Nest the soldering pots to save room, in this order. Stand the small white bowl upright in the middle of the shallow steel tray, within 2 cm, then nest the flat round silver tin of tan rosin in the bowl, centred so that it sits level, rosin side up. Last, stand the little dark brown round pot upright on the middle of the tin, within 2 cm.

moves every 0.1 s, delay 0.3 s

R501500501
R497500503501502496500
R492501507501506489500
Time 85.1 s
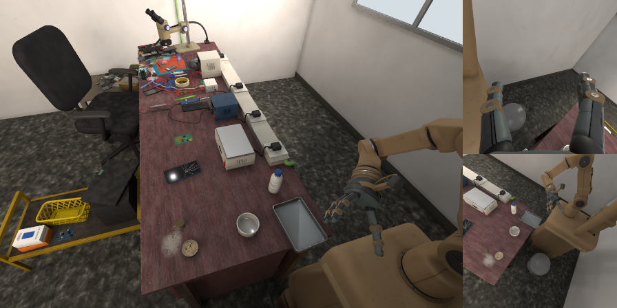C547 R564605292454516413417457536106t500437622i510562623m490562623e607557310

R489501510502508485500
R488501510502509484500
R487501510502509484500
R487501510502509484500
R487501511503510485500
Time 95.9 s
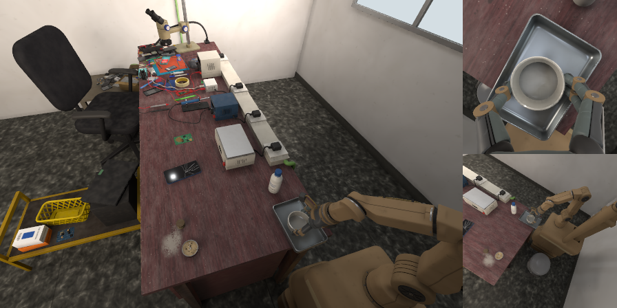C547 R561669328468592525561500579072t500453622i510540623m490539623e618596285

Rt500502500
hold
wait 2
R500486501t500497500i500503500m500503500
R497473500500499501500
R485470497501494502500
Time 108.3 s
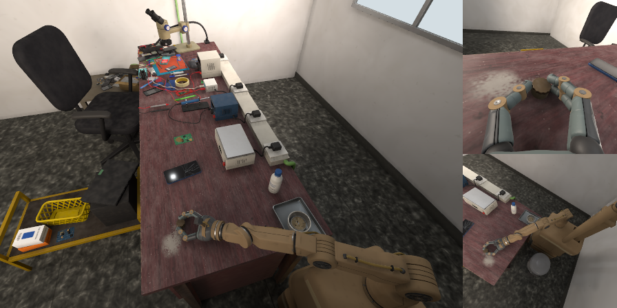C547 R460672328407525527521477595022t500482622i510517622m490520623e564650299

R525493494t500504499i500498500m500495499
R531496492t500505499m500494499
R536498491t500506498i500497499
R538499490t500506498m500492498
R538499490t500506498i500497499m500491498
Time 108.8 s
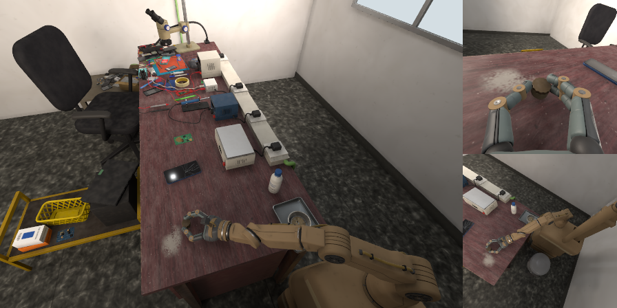C547 R467669326407525527521477595022t500482622i510516622m490520623e568633298

R536499491t500507498
R532500492
R526504494
R519508496t500505499m500492498
R511510499t500503499i500501500m500493498
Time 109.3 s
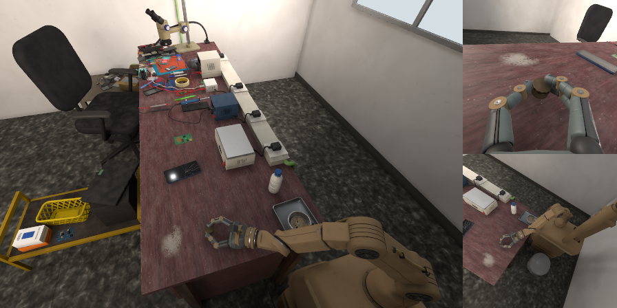C547 R487668320407525526521477595019t500483621i510513621m490520623e577616295

R504509501t500502500i500502501
R501505501t500502500i500503501m500495499
Rt500502500
Rt500502499m500496499
Ri500502500
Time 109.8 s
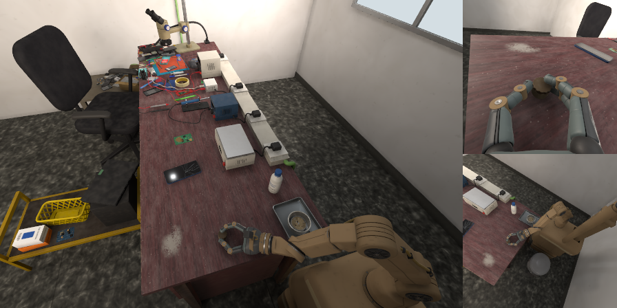C547 R496672317407525527521477595019t500483622i510513621m490520623e579614294

Rt500501499m500497499
Rt500501500i500500501m500499500
Rt500500501i500499500m500501500
Rt500499500i500501500m500502500
Rt500498500m500502500
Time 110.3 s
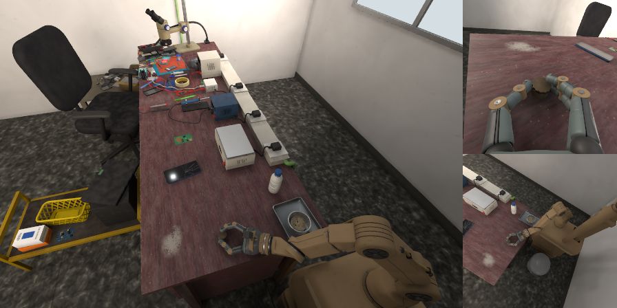C547 R496672317407526527521477595022t500482622i510516622m490520623e579614294

Rt500497500i500503500m500503500
Rt500493500i500507500m500505500
Rt500491500i500510501m500508500
Ri500509501m500505500
Ri500507501
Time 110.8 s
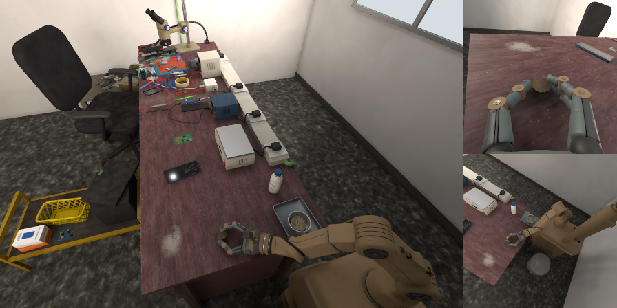C547 R496672317407526527521477595026t500480622i510517622m490522623e579614294

Ri500504500
hold
R501500501500500499500
R500499501499500495500
R499498501497500490500
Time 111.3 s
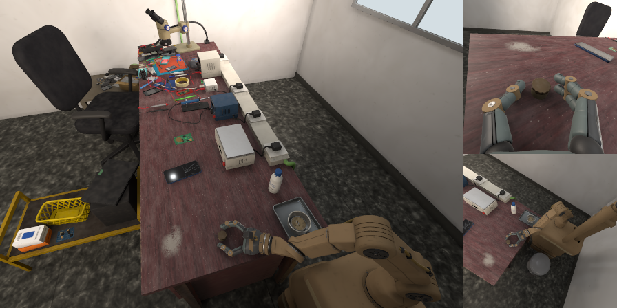C547 R496672317407526527521477595042t500471623i510527623m490528623e579614294

R499498501496500485500
R499498501496500483500
R500498501496499482500
R499498501495499483500
R499498499495499486500
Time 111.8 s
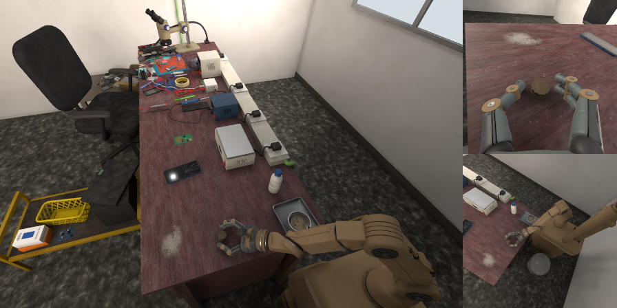C547 R495672318412540526518477596043t500471623i510528623m490528623e582611294

R500499501497500490500
R501500503499501491500
R501500503498501491500
R499499502497500489500
R498499501496499486500
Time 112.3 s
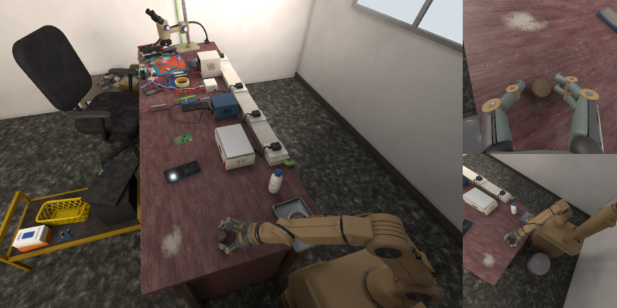C547 R495672317427565521510480598043t500471623i510528623m490528623e583610293

R498499501495499483500
R499499501495499483500
R500499501497500488500
hold
R501500500
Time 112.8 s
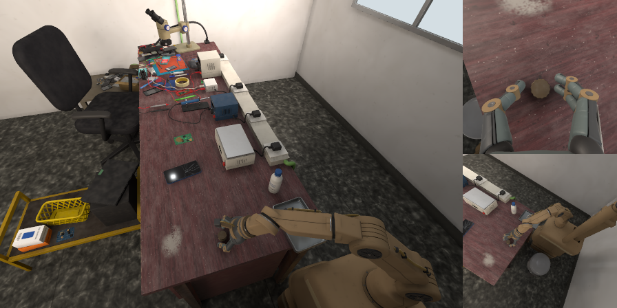C547 R494672318447583515504485599043t500471623i510528623m490528623e577616295

hold
Rt500502500i500499500m500498500
R502499500t500507500i500493500m500493500
R503499499t500508500i500492500m500492500
Rt500505499i500496499m500496499
Rt500503500i500498500m500498500
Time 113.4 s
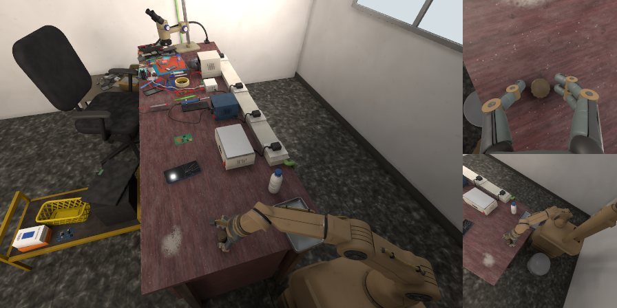C547 R494672318453587514504486599042t500471623i510528623m490528623e573622296

Rt500504500i500495500m500495500
Rt500504499i500498500m500497500
Rt500501500i500500501m500499500
Rt500501500i500501500m500499500
Rt500504499i500497499m500496499
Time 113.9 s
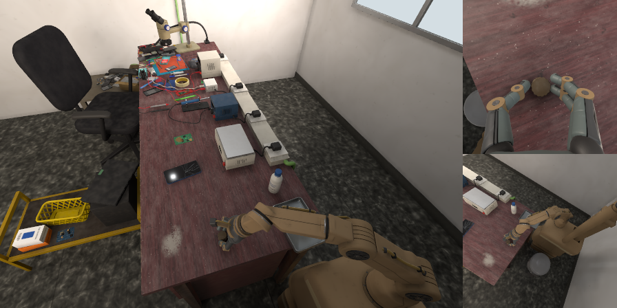C547 R495672317453587514504486599027t500479622i510521623m490521623e573621296

R503493501t500508498i500494498m500493498
R507483501t500510497i500492498m500492498
R514475502499501500500m500492498
R520470504499502500500m500490497
R530473506500503500500
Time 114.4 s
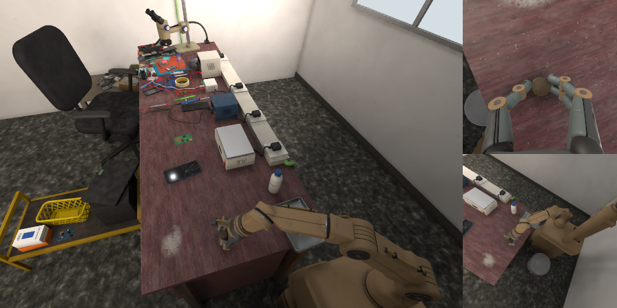C547 R495670318453587514504486599024t500481622i510518622m490520623e574621296

R542480507500505500500t500506498m500491498
R551489508500506499500i500500501m500492498
R554496508500507499500t500505498
R554499509500508499500t500504499i500501500
R554500509500509499500t500503499i500501500m500493498
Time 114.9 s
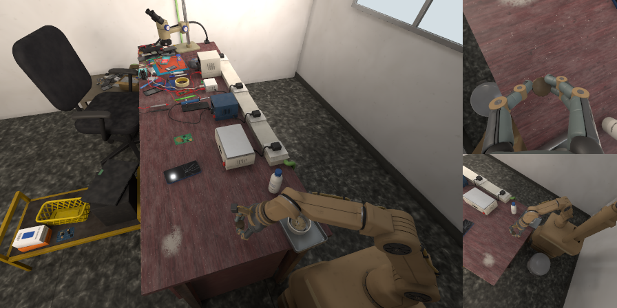C547 R512656320453587517510486599020t500483622i510513621m490521624e587607294

R554501509500510498500i500502500
R554501509500510498500
R550503508500511498500i500501500m500492498
R546508507500511498500t500505499i500499500
R534515506499509499500t500507498m500491497
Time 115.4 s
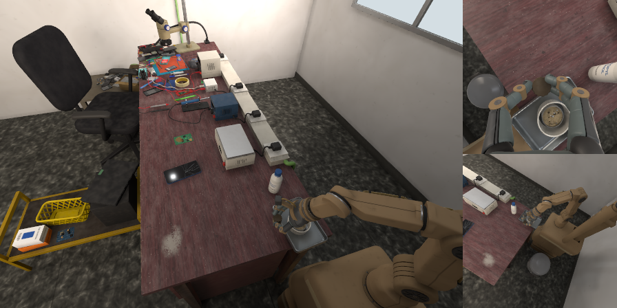C547 R541655325456587524525486596021t500482622i510514622m490521623e610596288

R519522504499505499500
R508521502t500506498m500492498
R503515501500501499500
R502509501t500505499m500493498
Rt500504499i500501500
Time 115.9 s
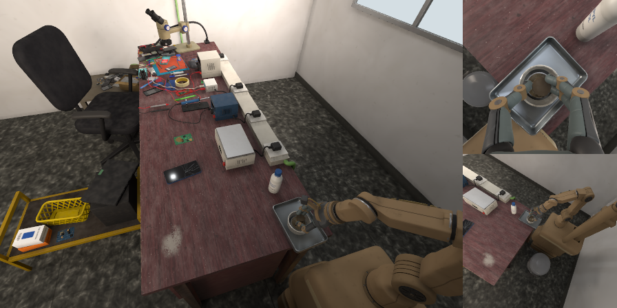C547 R559663328460587530539487591020t500482622i510514622m490520623e622596281

Rt500503499
Rm500494498
Rt500503499m500495499
Rt500502500m500498500
Rt500501500m500501500
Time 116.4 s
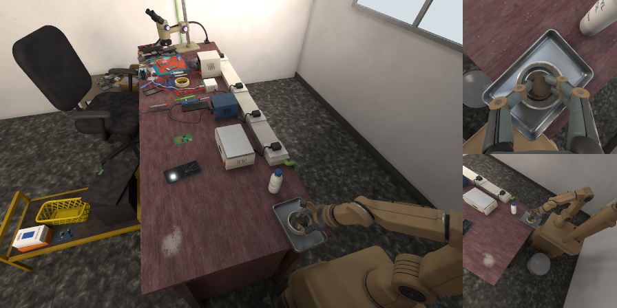C547 R559666328461587530539486591021t500482622i510514622m490520623e621595282

Rt500499500i500501500m500501500
Rt500498500i500502500m500502500
Rt500497500i500503500m500502500
Rt500497500i500503500m500503500
Rt500497500i500504501m500501500
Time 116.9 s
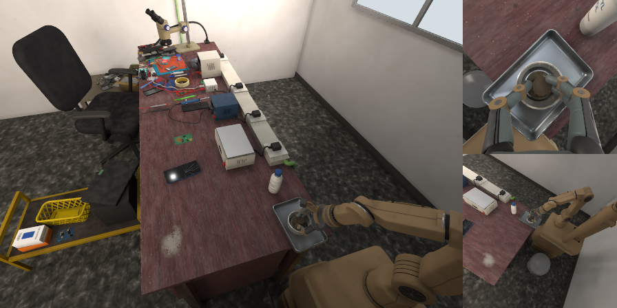C547 R559666328461587530539486591023t500481622i510515622m490522624e621595282

Ri500504501m500499500
Ri500504501
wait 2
R500484501499502500500t500497499i500504500m500503499
R501467501497505500500t500491499i500510500m500508499
R506458497494509501500t500486500i500515500m500514500
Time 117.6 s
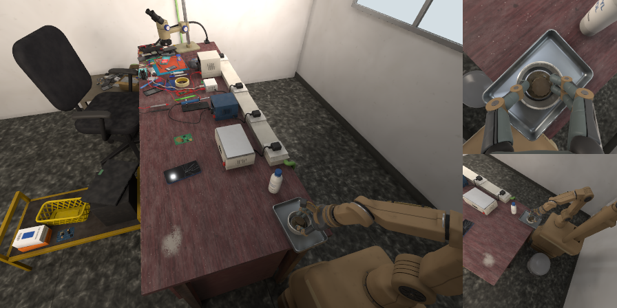C547 R559666328461587530539486591031t500477622i510521623m490523624e621595282

R510456493493512502500t500482500i500518500m500517500
R515460490493513501500t500481500i500519500m500519500
R518466488493511501500t500481500i500520500m500519500
R517473489495507501500t500481500i500519500m500520500
R513481492498504500500t500483500i500517500m500518500
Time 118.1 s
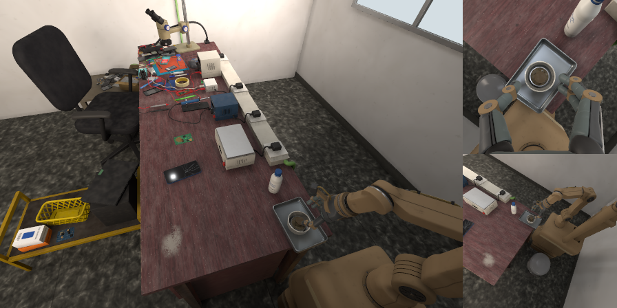C547 R562647325464589528553494585060t500462622i510537623m490537624e626596279

R507490496t500489500
R503497500499500499500i500506500
hold
hold
hold
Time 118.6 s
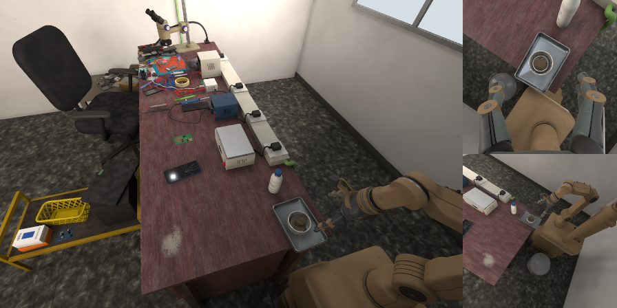C547 R569636320466590527561499580106t500437622i510562623m490563623e631597275

hold
hold
hold
hold
hold
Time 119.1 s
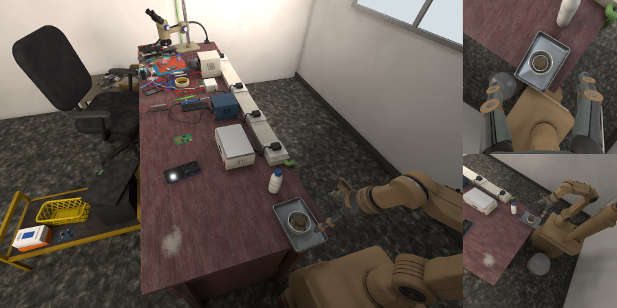C547 R569636320466590526560499580106t500437622i510563623m490563624e630597276

hold
hold
hold
hold
hold
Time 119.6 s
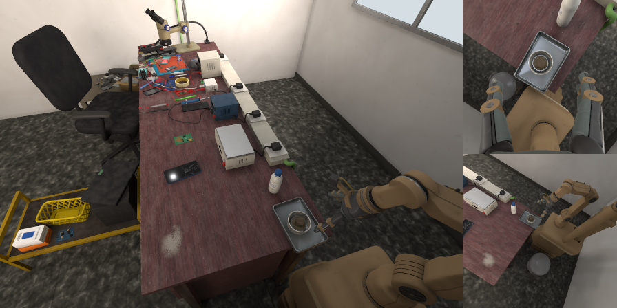C547 R569636320466590526560499580106t500437622i510563623m490563624e630597276

done
